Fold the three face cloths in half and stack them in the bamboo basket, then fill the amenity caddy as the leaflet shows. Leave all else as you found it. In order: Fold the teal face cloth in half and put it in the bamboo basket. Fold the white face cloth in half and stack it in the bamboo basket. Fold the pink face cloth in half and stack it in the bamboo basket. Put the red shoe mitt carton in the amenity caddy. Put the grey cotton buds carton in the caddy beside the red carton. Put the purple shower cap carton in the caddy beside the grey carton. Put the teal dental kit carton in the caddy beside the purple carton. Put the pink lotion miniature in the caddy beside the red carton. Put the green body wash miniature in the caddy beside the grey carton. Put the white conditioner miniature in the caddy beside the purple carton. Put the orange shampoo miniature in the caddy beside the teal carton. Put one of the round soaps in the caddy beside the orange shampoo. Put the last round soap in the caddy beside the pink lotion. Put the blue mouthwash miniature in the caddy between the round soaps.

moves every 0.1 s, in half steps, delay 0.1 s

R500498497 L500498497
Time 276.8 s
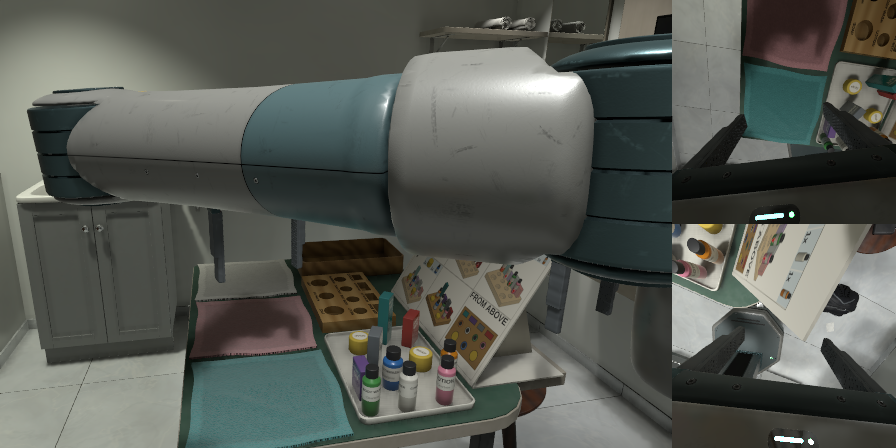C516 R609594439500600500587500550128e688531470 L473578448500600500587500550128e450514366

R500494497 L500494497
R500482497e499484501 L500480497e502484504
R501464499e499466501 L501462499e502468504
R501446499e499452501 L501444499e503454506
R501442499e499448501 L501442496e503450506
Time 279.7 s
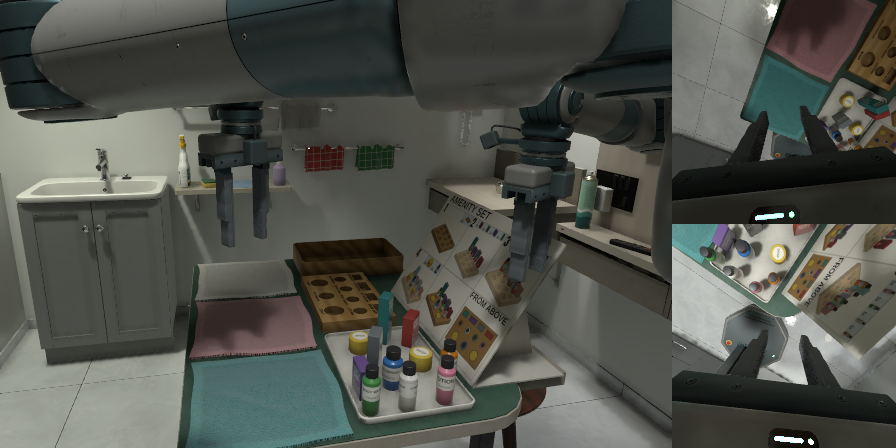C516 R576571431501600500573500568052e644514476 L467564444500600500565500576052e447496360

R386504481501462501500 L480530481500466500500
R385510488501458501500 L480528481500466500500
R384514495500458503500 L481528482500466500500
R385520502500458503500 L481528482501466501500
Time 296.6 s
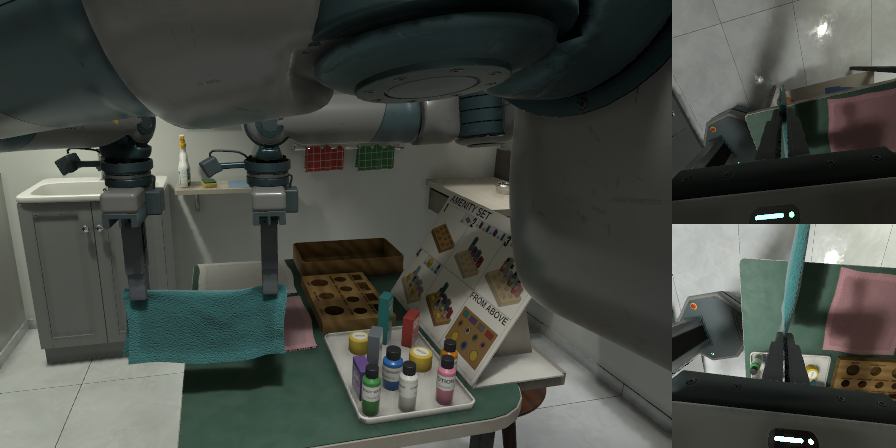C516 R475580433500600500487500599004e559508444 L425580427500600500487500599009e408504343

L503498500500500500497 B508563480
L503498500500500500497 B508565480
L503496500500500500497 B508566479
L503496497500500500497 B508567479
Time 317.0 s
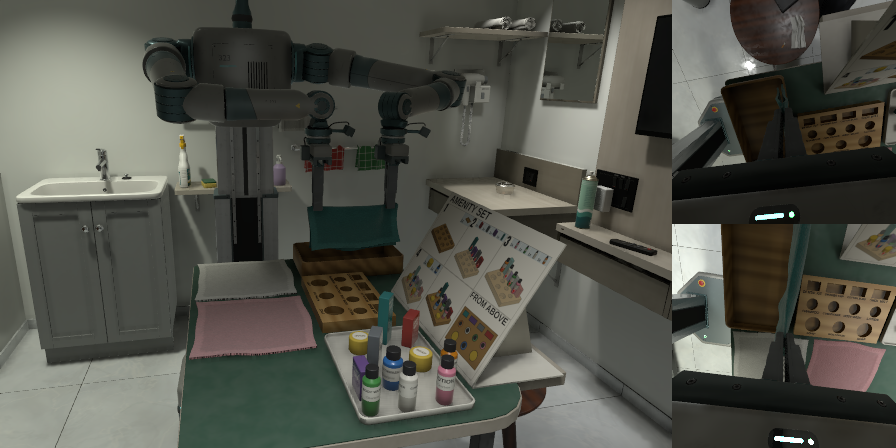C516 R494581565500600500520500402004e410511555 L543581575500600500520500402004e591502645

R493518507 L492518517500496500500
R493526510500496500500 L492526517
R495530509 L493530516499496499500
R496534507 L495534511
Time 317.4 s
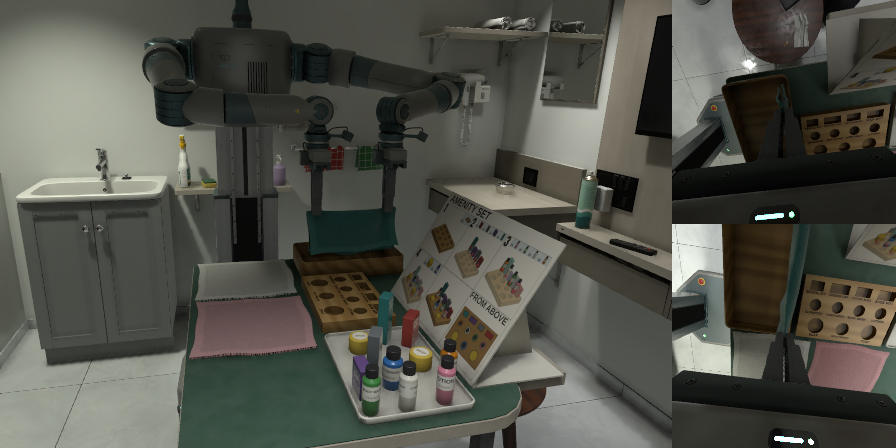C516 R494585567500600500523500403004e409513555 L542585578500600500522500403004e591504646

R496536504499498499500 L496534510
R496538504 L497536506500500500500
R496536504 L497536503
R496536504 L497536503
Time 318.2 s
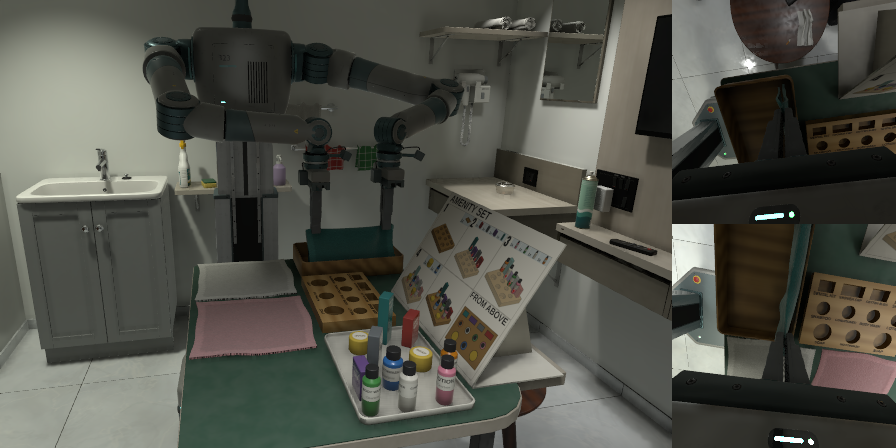C516 R493598568500600500524499403004e409521558 L542598580500600500523500403004e590509647

R492526526 L492526526
R492524526493500499500 L491524527494502497500
R491524527493500499500 L491524527491502497500
R491524527491500497500 L492524526491500497500
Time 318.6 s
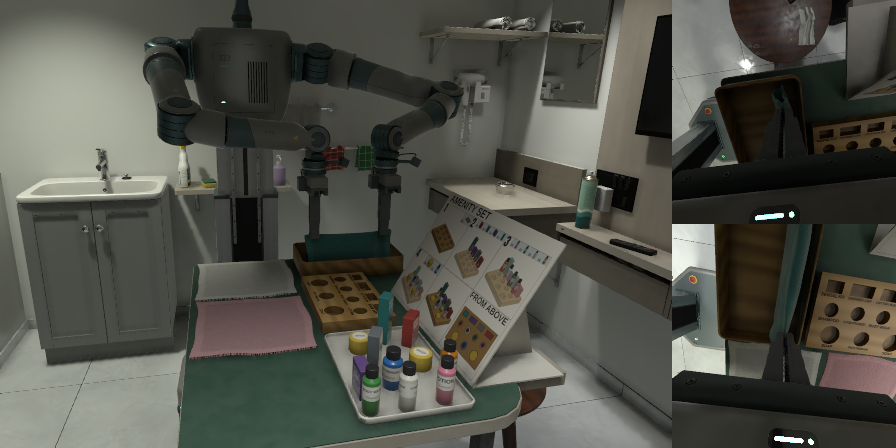C516 R492603573501600496524496403004e409524559 L541603584501600497523496403004e590511650

R492524526491502497500 L492522526491500497500
R492520523 L494518524493500499500
R493516519493500499500 L492516520493500499500
R493512516 L495512517
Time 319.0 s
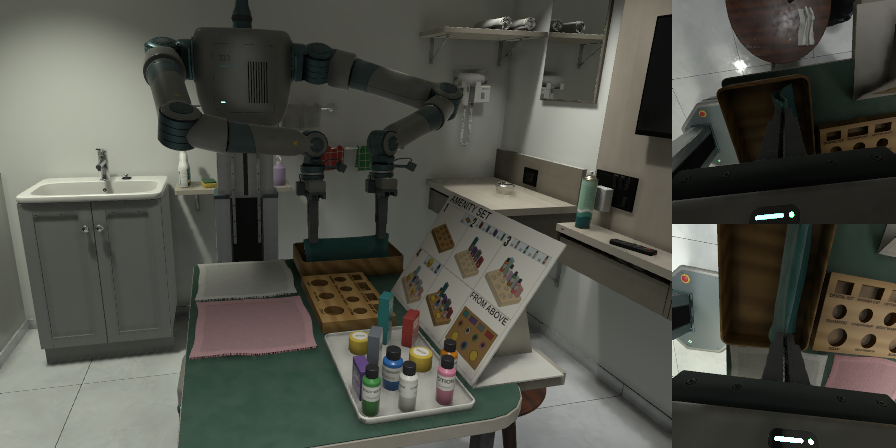C516 R491607576502600492523492403004e408527560 L540607588502600492523492403004e591512654

R493508513496500499500 L496508513496500499500
hold
R496500504
hold
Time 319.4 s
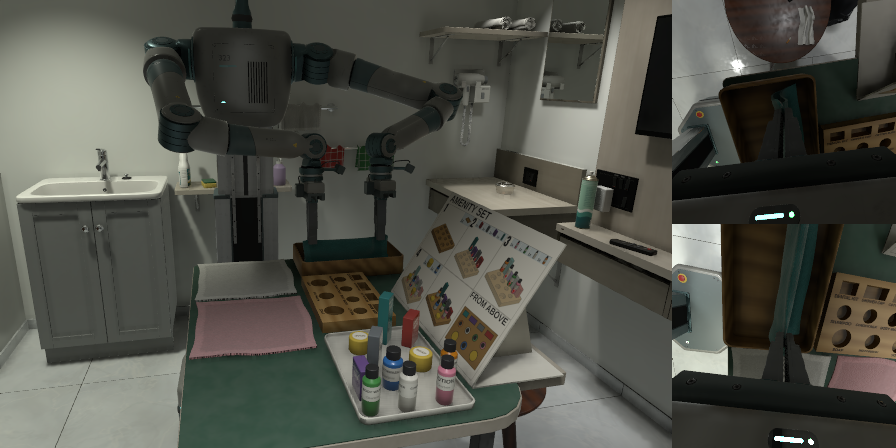C516 R491608578503600491523490403004e408528561 L539608589502600491523490403004e591512655

hold
hold
hold
L500498503
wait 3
R496502504497500500500 L497502506499500499500
R495506509496500499500e504498501 L496506510496500499500
R493512516493500499500 L495512517494502497500
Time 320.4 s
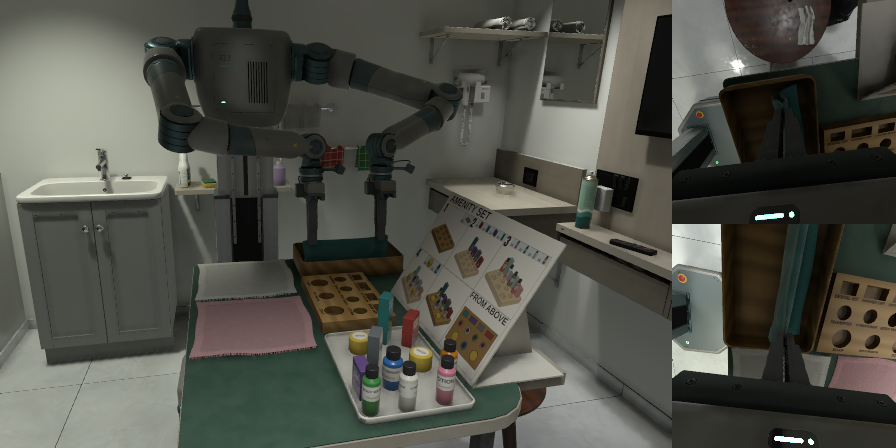C516 R491609578503599490523490403004e408529561 L539609590502600490523490403004e591512656

R495516520493500499500 L495516520493502499500
R492522526493502499500 L494520524491500497500
R492524526491502497500 L492524526491500497500
R489526526491500497500 L491526527490500496500
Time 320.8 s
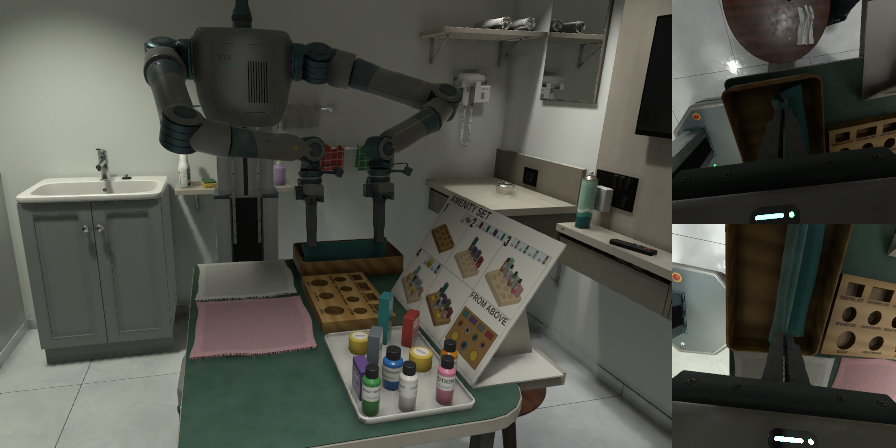C516 R490612582503599487523486404004e409531562 L539612593503599486523486404004e592513659

R491526527490500499500 L492526529491500497500
R491526527490500499500 L492526529491500497500
R491526527491500497500 L492526529491500497500
R491526527491500497500 L494526527491500497500
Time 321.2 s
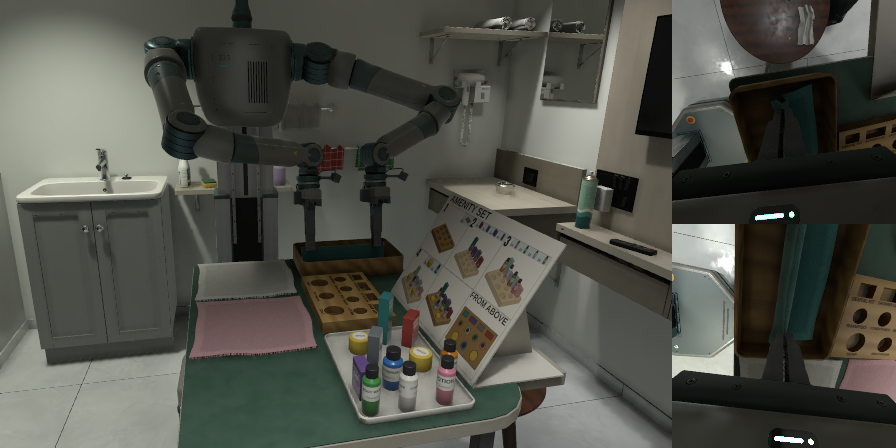C516 R489617586504598481523481405004e410534565 L538617598504598482523481404004e591515662

R491526527 L492524526491500497500
R492524523493500499500 L494522524
R492520520 L494518521496500499500
R493514516496500499500 L495514517496500499500e500502503
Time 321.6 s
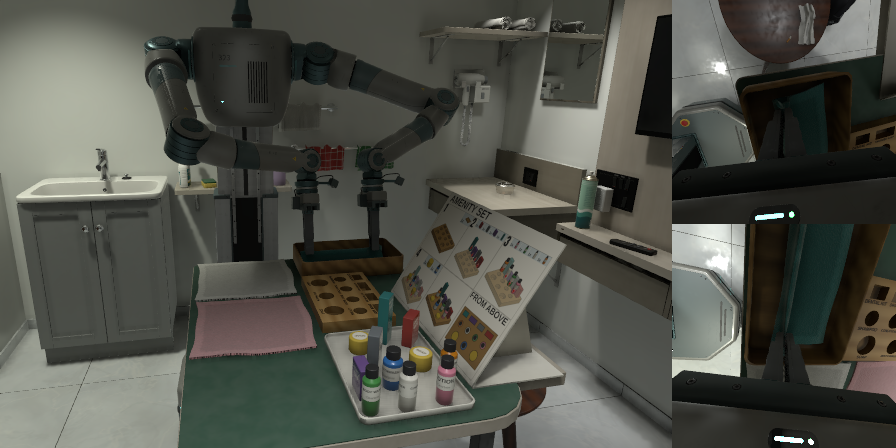C516 R488621590506597478523477405004e411538567 L537622602505597478522477405004e591517665

R495510511 L495510511
hold
R496502504497502500500 L497500503
L499498501
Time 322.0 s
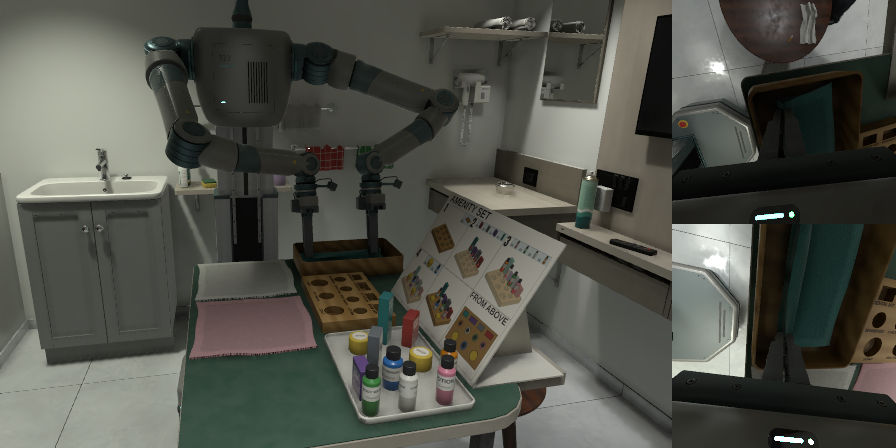C516 R488623592506597477523476406004e411539568 L536623604506597476523476406004e591517665

hold
hold
R497498503501500501500 L499498504501500499500
R496500507504500501500 L496500507504500501500
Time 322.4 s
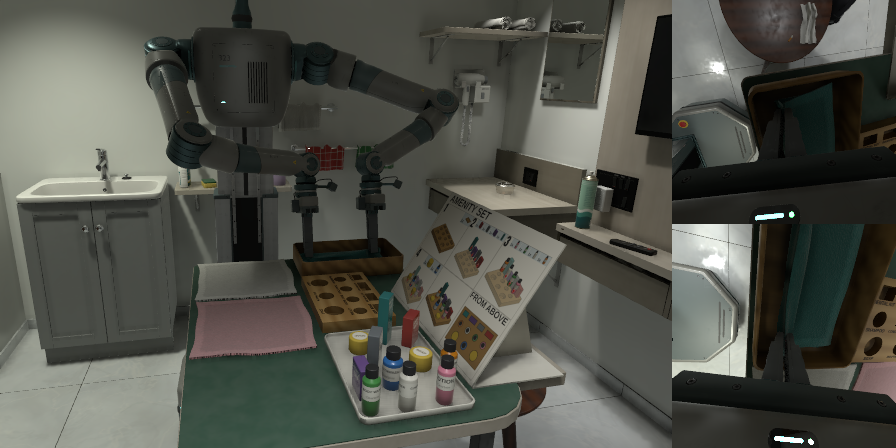C516 R488624592506597476522475406004e411539568 L536624604505597476522476406004e591517665

R495500511510500501500 L495500511509500503500
R493502513511500503500 L495502514511500503500
R495502514514500502500 L496502516514500502500
R495502514513500504500 L496502516513500501500
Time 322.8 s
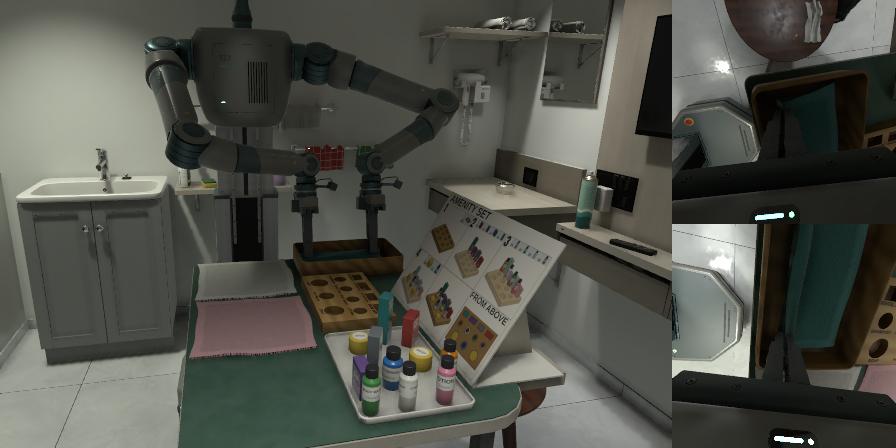C516 R487624594505598482523481404004e410540568 L536624606504598482523481404004e591517664

R495502514511500503500 L496500513511500503500
R495500511 L496500510
R496500507504500501500 L497498509506500500500
R496498504
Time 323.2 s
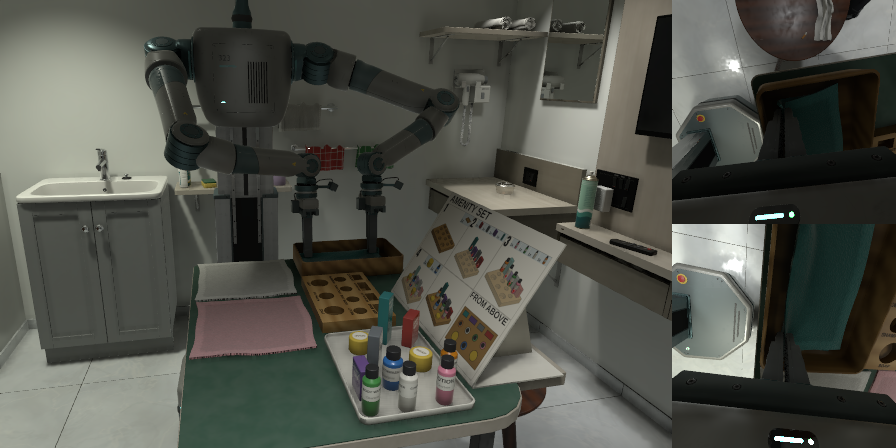C516 R487625596503599487523487404004e410540568 L535625607503599487523487404004e591517663

hold
L499498501
hold
hold
R496498504507500501500 L499498501501500501500
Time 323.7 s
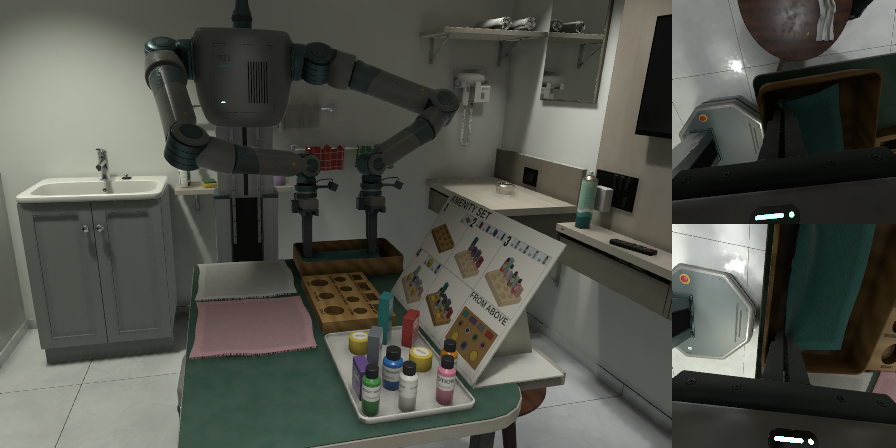C516 R487625596503599488523488404004e410540568 L535624608503599488523488403004e591517663

R496500507513500504500 L499500501504500501500
R496500510518500504500 L499500501507500501500
R496500510518500504500 L499500501507500501500
R495500509514502502500
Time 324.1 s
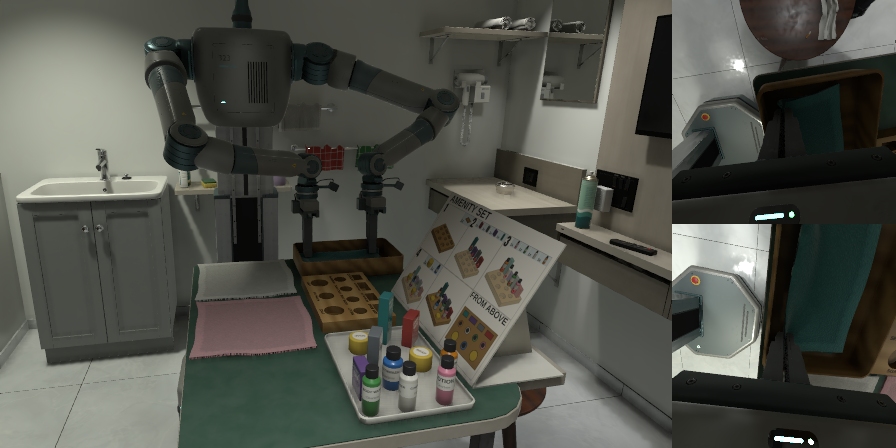C516 R487625597501600497523496403004e409541568 L535625608502600491523491403004e591517662

Re503494497
hold
hold
hold
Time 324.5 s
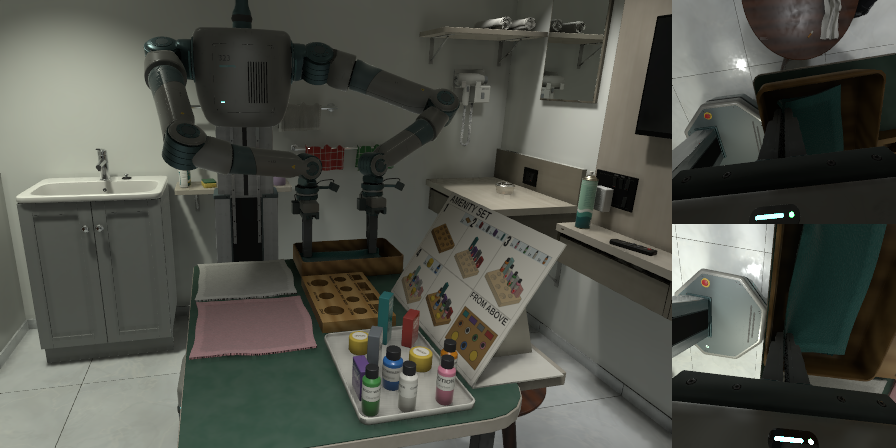C516 R486625598501600500523500403004e408540567 L535625608502600492523492403004e591517662

R499498499500498500512 L499498501501500499512
R498498496
R498498496500500500500
hold
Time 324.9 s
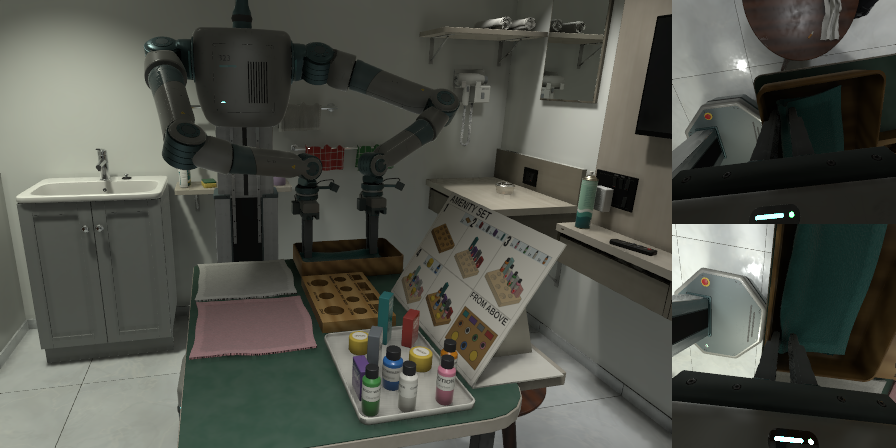C516 R486625597500600500523500403016e408540567 L536625608502600492523492403016e591517661

hold
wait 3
R499490501 L497490503
R499480501 L497480503501500501500
R499466501 L497466503504500501500
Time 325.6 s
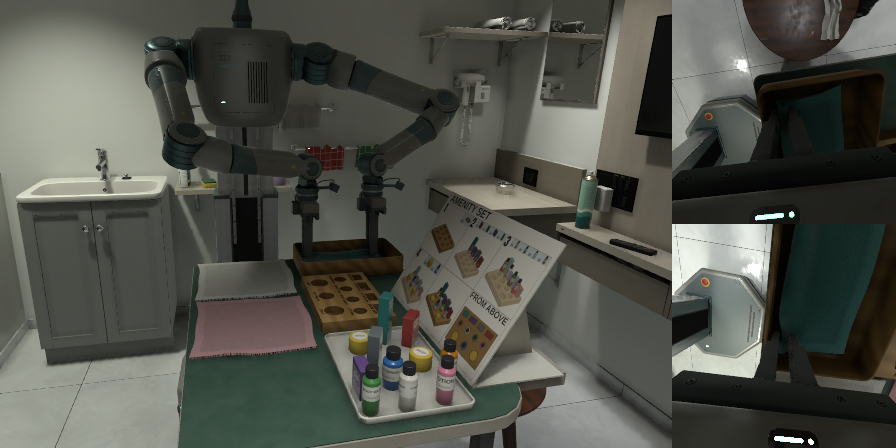C516 R486624597500600500523500403016e408539567 L535624608502600492523492403016e591517661

R497458500 L497458503
R496448499 L496448502507500501500
R496444496 L496444499507500501500
R495442490 L494442492
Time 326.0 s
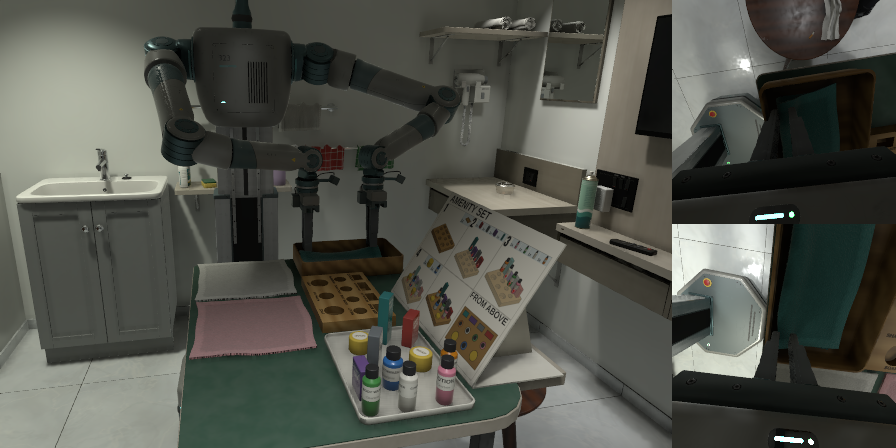C516 R486617597501600500523500403016e408536565 L535617608501600495523495403016e592513662

R492446485 L493446487504500501500
R492452482 L492452485504500501500
R494460483 L492460485506500500500
R494470486 L493470487
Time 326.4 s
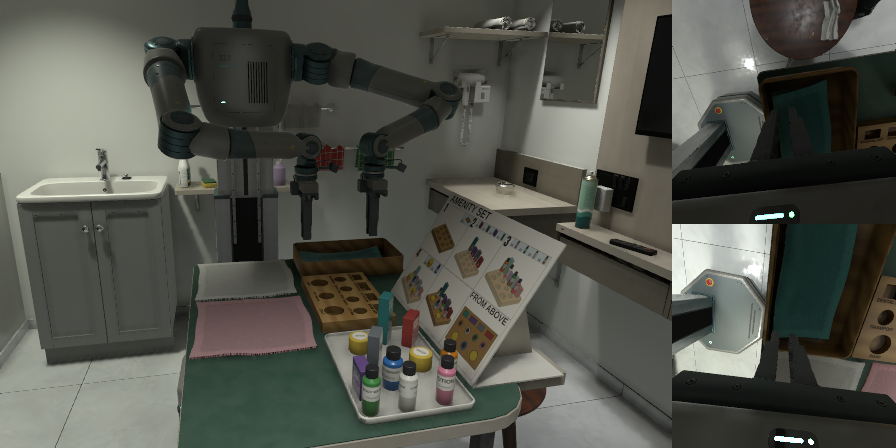C516 R486608594501600500523500403016e407531561 L535608605500600498523498403016e592511660

R495478490 L493478490503500500500
R496486493
L496492499
hold
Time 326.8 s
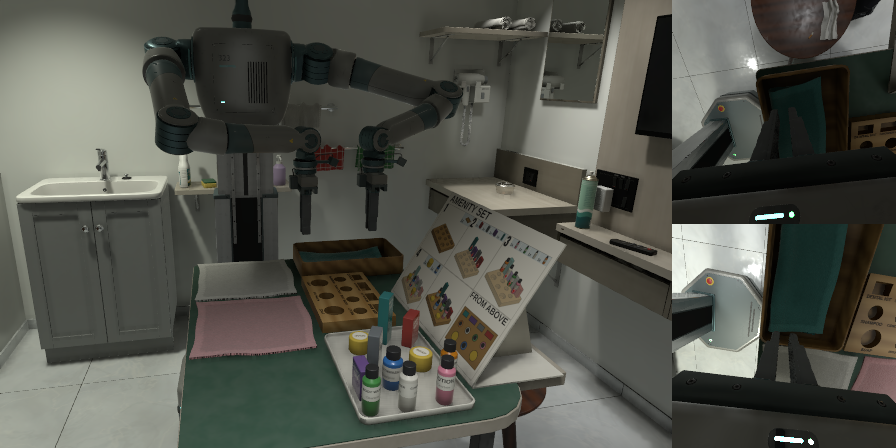C516 R485605592500600500523500403016e406529560 L534605604500600500523500403016e592510658

hold
hold
R483496495500500500537 L484494493500500500536
R467492485 L468490484
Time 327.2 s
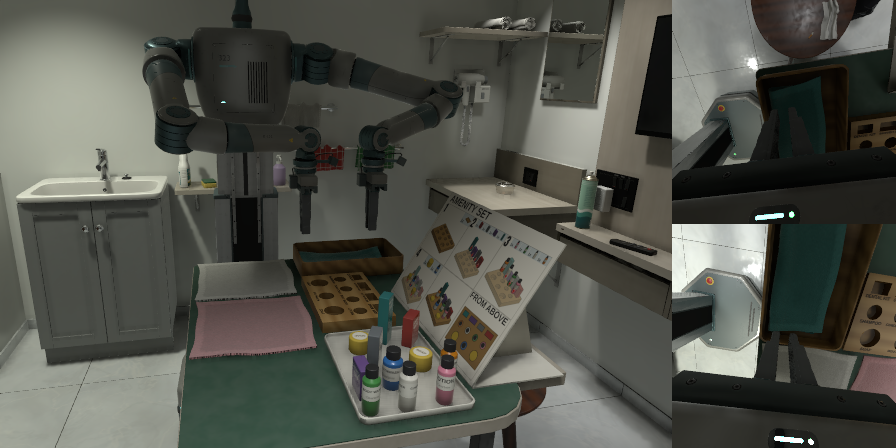C516 R485605592500600500523500403016e406529560 L533605604500600500523500403034e592510658

R447486472 L447484472e484518444
R430482461 L430482461e477526426
R414480452 L414480452e466532408
R404480448 L404480448e457536397
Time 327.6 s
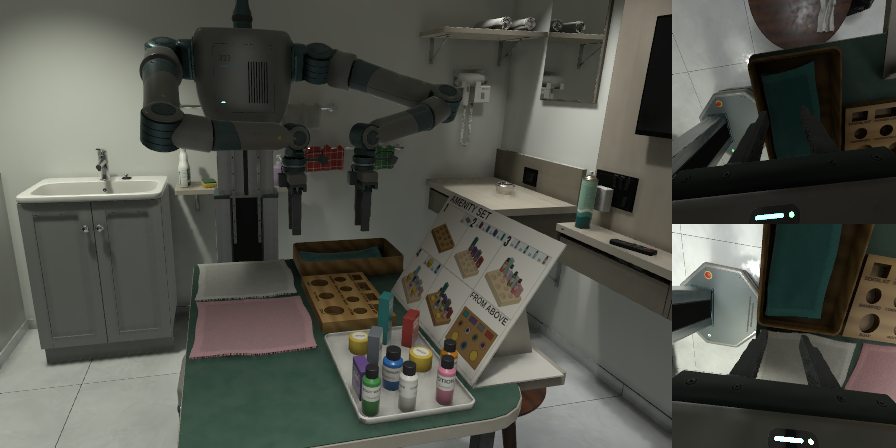C516 R474602585501600500523500403053e394527556 L523602597500600500523500403052e588515647

R398482445 L398482445
R395486445 L395486445
R394492446 L394492446
R392496448 L394494446
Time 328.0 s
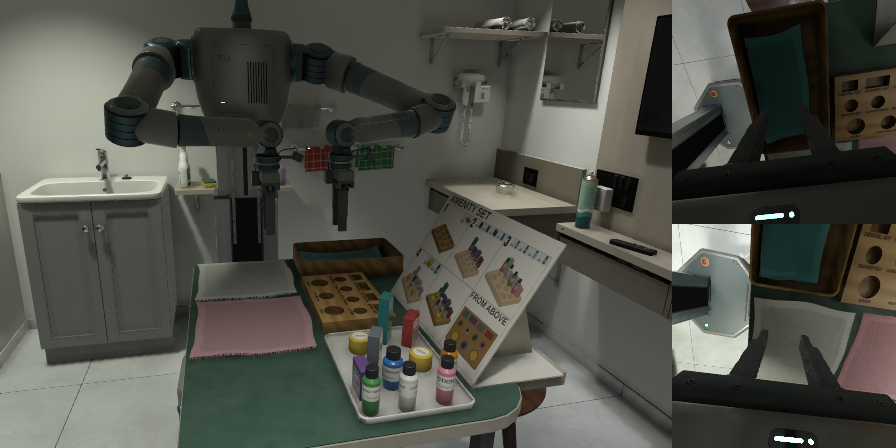C516 R457600576501600500523500403053e375523552 L505600588500600500523500403052e579522628

R392498448e389474495 L394498446
R392498448500502500500 L392498445500502500500
R395498451 L395498448
R397500455 L398498451
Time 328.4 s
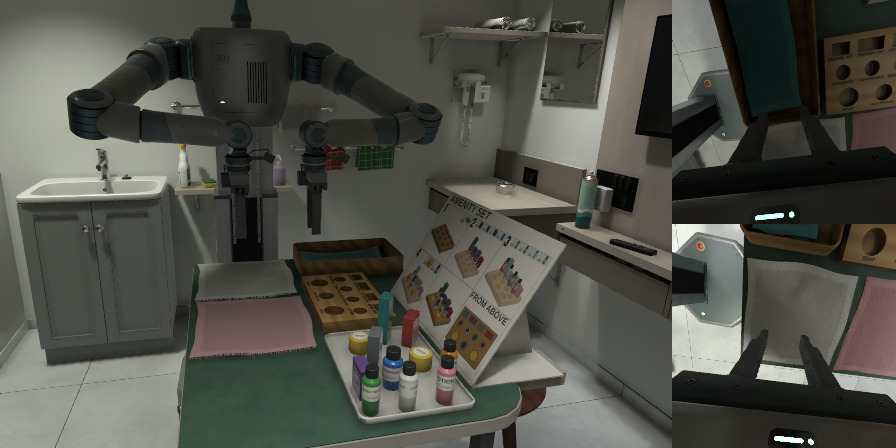C516 R438600566501600500522500403053e355519551 L487600578500600501523501403052e564528611

R408500460 L410498456497502500500
R423498465 L423498463
R441498475500502503500 L441498472
R457498481 L457498481
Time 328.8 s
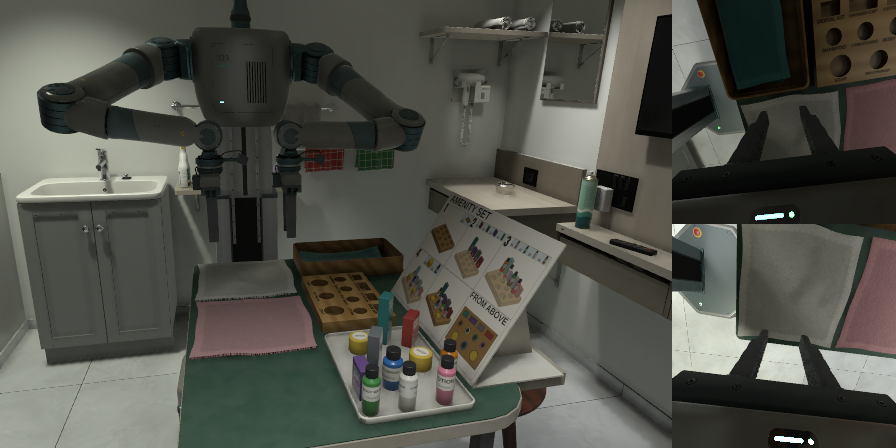C516 R424600560501600500522500402053e341516554 L473600571501600500522500402052e552530601

R476498491 L476498491
R490498496500500500500
hold
hold
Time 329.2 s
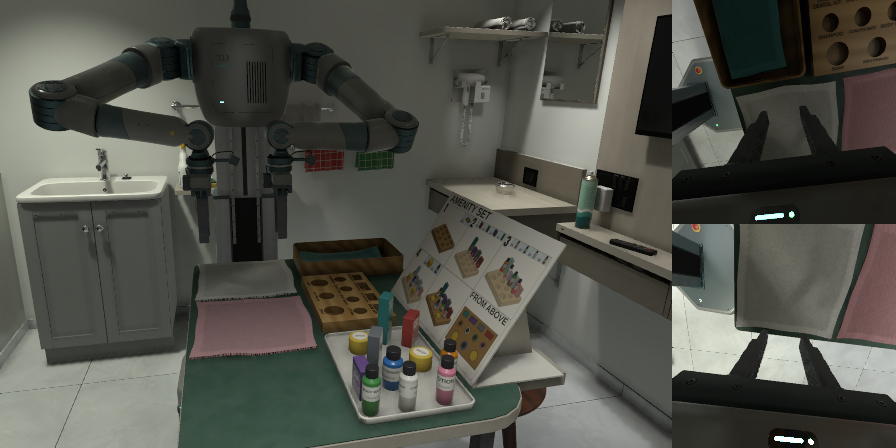C516 R421600558500600500522500402053e338516555 L470600569500600500522500402052e549531599

hold
hold
hold
R502498504 L501500501
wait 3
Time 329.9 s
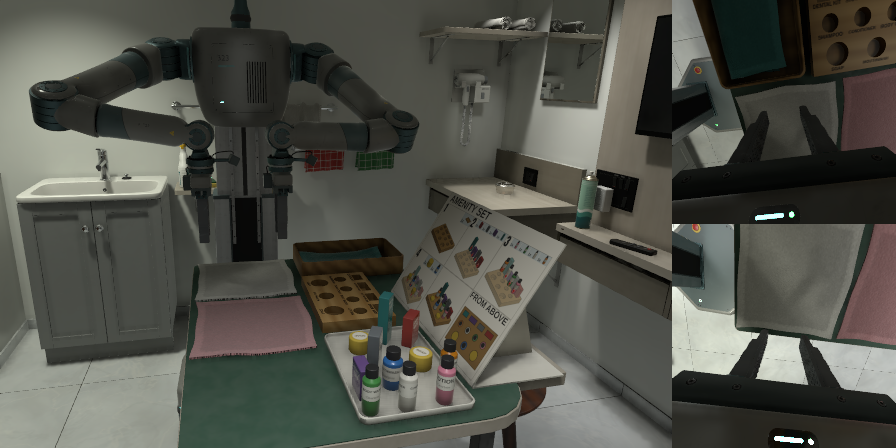C516 R421600559500600500522500402053e338516555 L470600569500600500522500402052e549531599

hold
R500504500 L499502501
R500514500e503512497 L500514503e500508494
R500530503e503528497 L500530503e500526494
R500548503e503546497 L501548501e500544497
R500562503e501558501 L500560500e499558501
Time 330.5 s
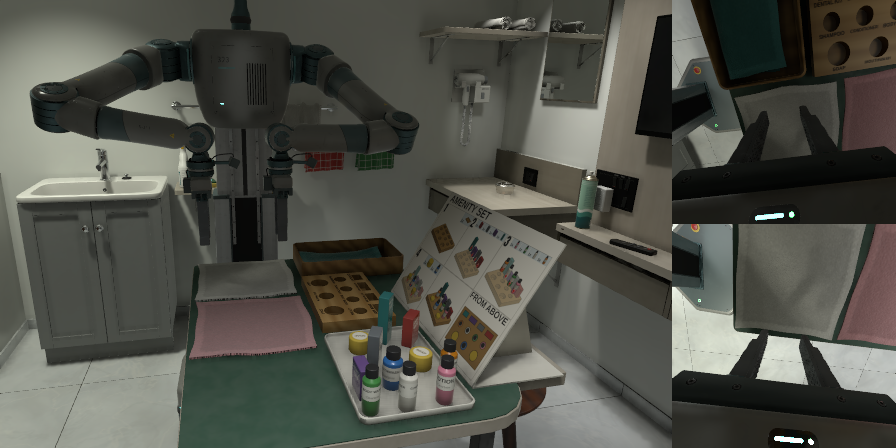C516 R421603559500600500522500402053e338520555 L470604569500600500522499402052e549535598

R499566501e503562503 L500564500e497560503
R500558503e501558501 L499558501e499556501
R500552503e501554501 L500552503e499552499
R500548503e501552499 L500548503e499550499
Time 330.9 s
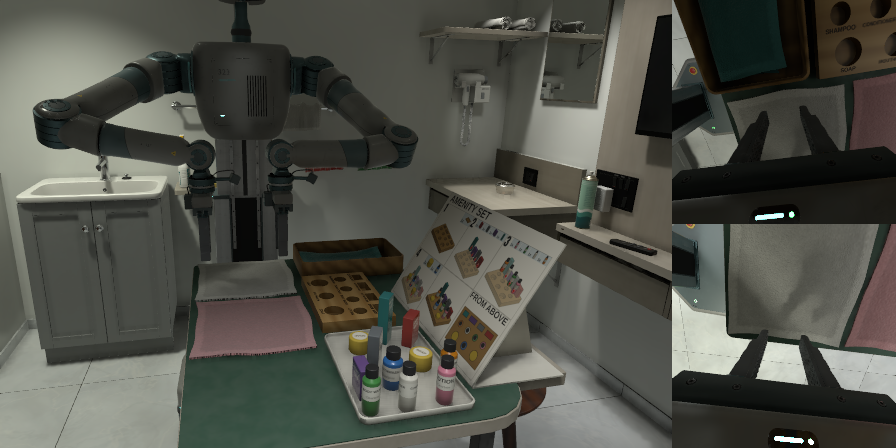C516 R421614558500600500522500402053e338530555 L470614569500600500522500402052e549545599

R500550503e501552499 L500550503e499552499
R499546501e501550499 L499546501e499552499
R499538501e500546497 L499538501e500546497
Le500530497
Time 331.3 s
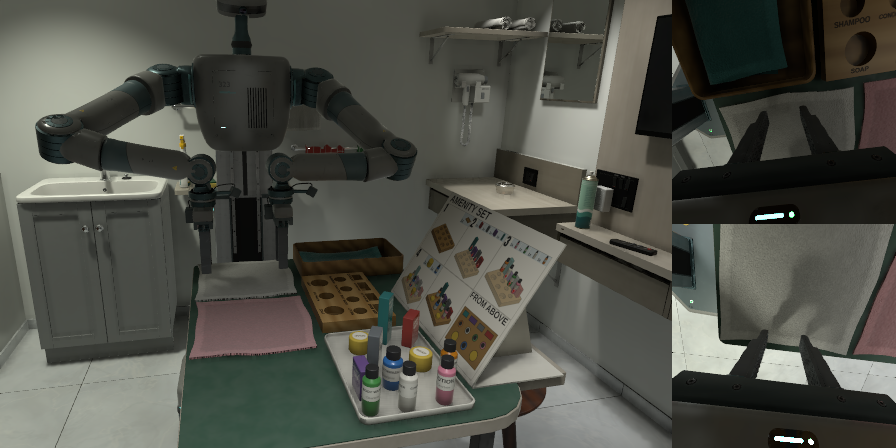C516 R421623559500600500522500402053e338538555 L470623569500600500522500402052e549553599

hold
L500500503
R500500503
hold
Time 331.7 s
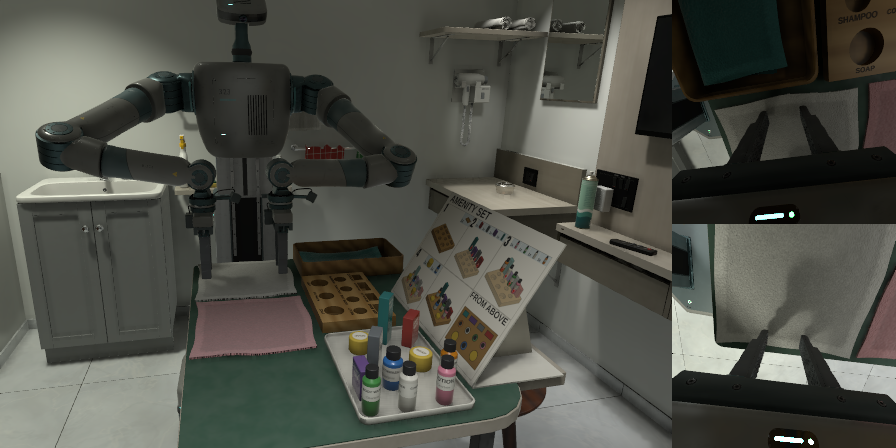C516 R421625559500600500522500402053e338540555 L470625569500600499522499402052e549555599

hold
R501508501 L501508501
R501516501 L501514501501500501500
R501522501 L502520504
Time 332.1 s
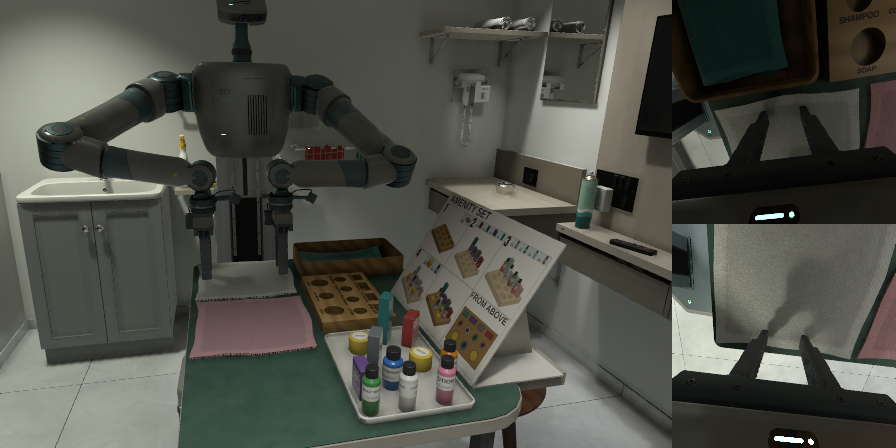C516 R421626559500600500522500402053e338541555 L470626569500600500522500402052e549556599

R501520501499498501500 L500520503
R501514501 L500516503
hold
hold
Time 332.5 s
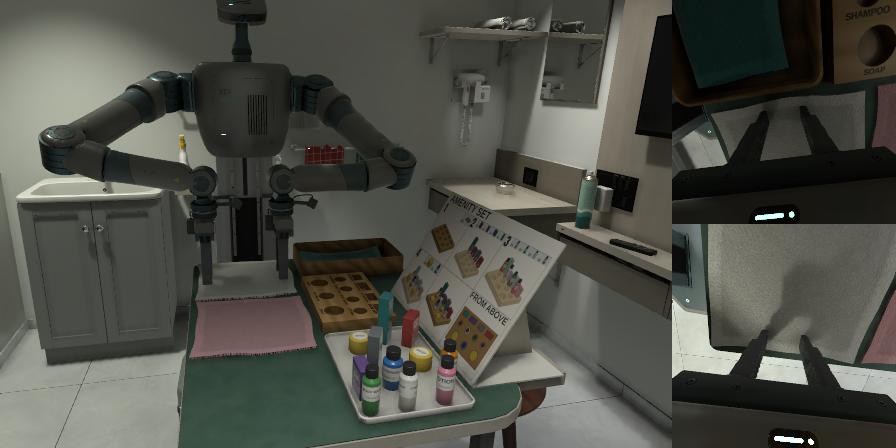C516 R421629558500600500522500403053e339542555 L470629570500600500522500402052e549557600

R501502501500500500497 L501502501500500500497
L501502501500500500508
R501502501500500500497 L500502503500500500497
hold
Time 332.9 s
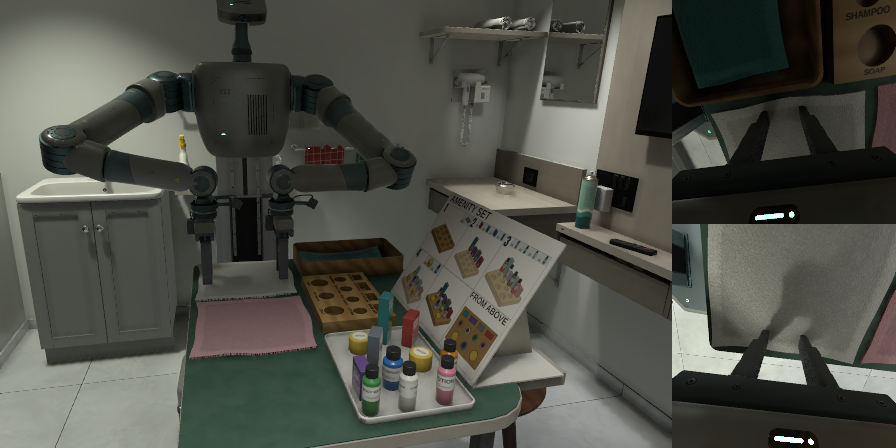C516 R421629558499600500522500403048e339542555 L470629570500600500522500402048e549557600

R500502503500500500497 L500502503500500500497
hold
R500502503500500500497 L501502501500500500497
hold
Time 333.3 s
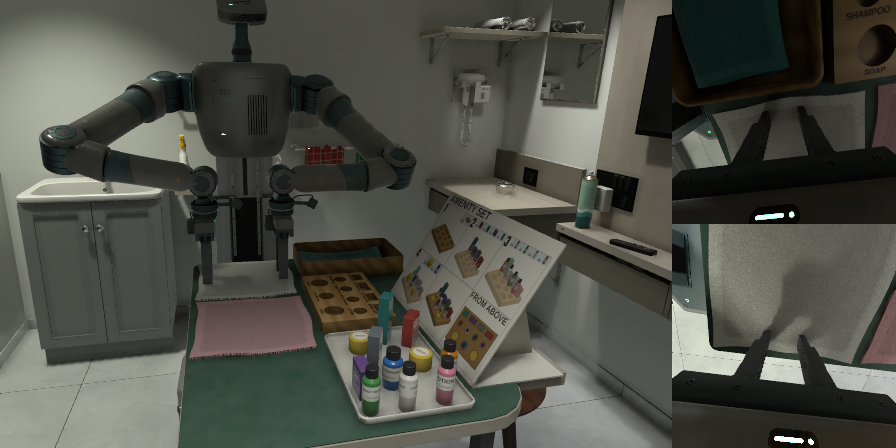C516 R421629558499600500522500403043e339542555 L470629570500600500522500402043e550557600

R500502503500500500497 L501500501500500500497
hold
R501502501500500500497 L501502501501500499497
hold
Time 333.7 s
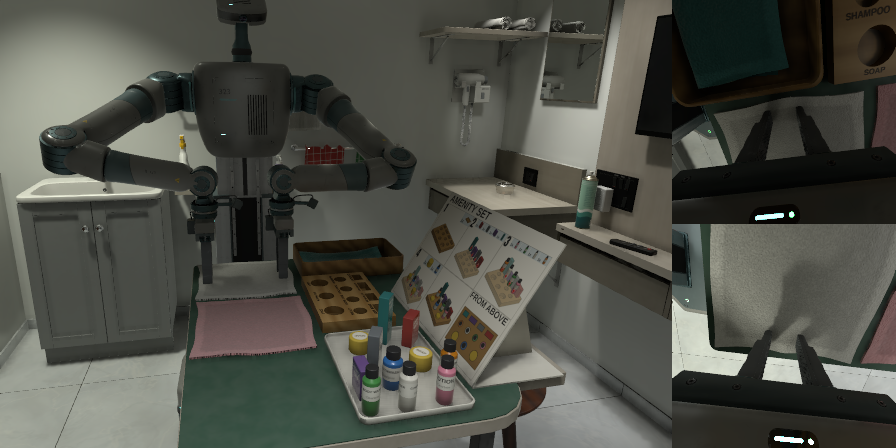C516 R421629558499600500522500403038e339542555 L470629570499600500522500402038e550557600

R501502501500500500497 L500502503500500500497
hold
R500502503501500499497 L500502503500500500497
hold
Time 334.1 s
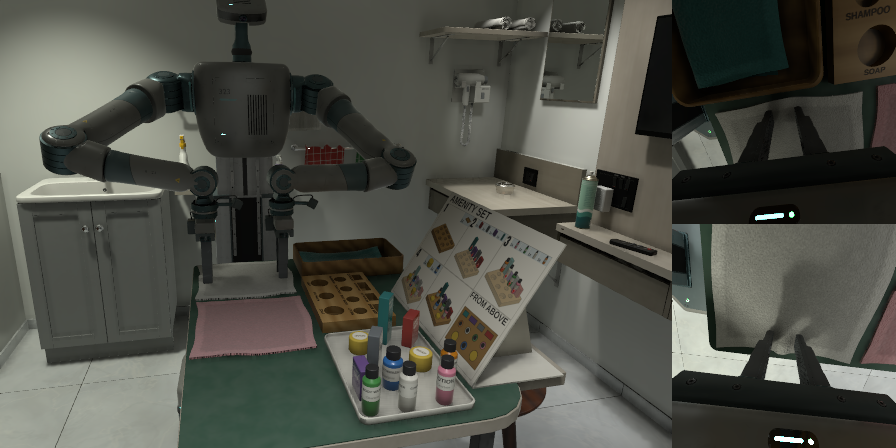C516 R422629558499600500522500403034e339542555 L470629570499600500522500402033e550557600

R500502503499500499497 L501502501500500500497
hold
R500502503500500500497 L501500501500500500497
hold
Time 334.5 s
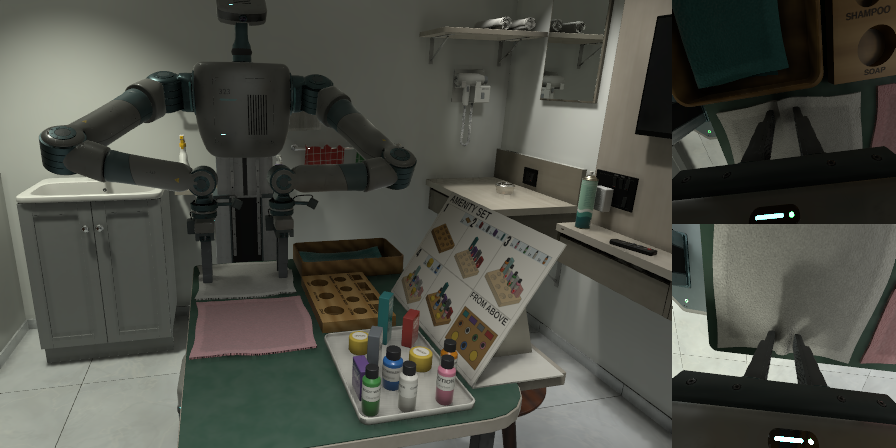C516 R422629559500600499522500403029e339542555 L470629570499600500522500402028e550557600

R501502501500500500497 L500502503501500499497
hold
R500502503500500500497 L500502503500500500497
hold
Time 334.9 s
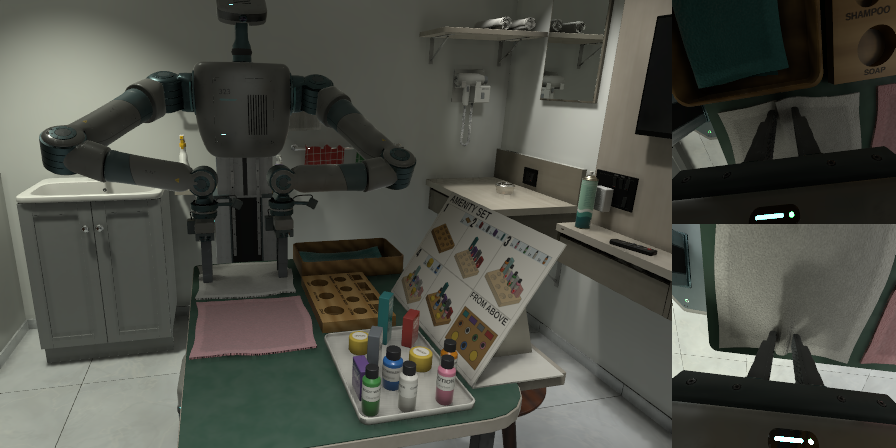C516 R422629558500600500522500403024e339542555 L470629570500600501522501402023e549557600

R500502503500500500497 L501502501500500500497
hold
R499502501500500500497 L501502501500500500497
hold
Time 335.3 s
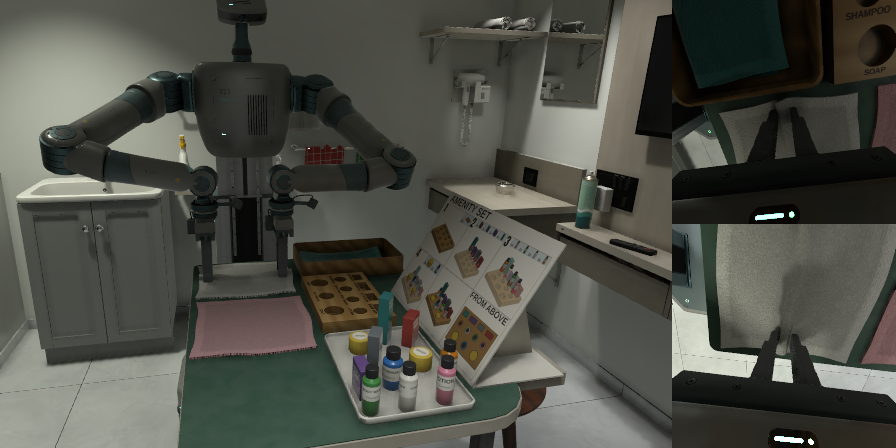C516 R422629559500600500522500403019e339542555 L470629569500600501522501402019e549557600

R499502501500500500497 L500502503500500500497
hold
R500502503500500500497 L500502503499500499497
hold
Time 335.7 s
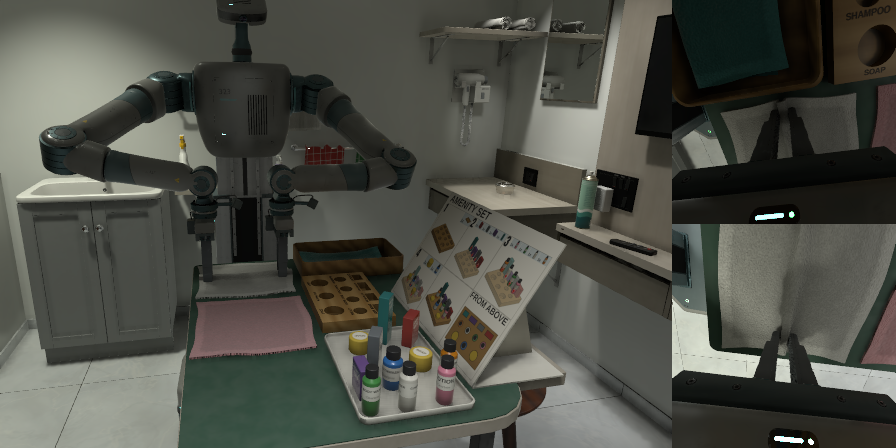C516 R422629558500600500522500403014e339542555 L470629570500600500522500402014e550557600

R500502503500500500497 L500502503500500500497
hold
hold
hold
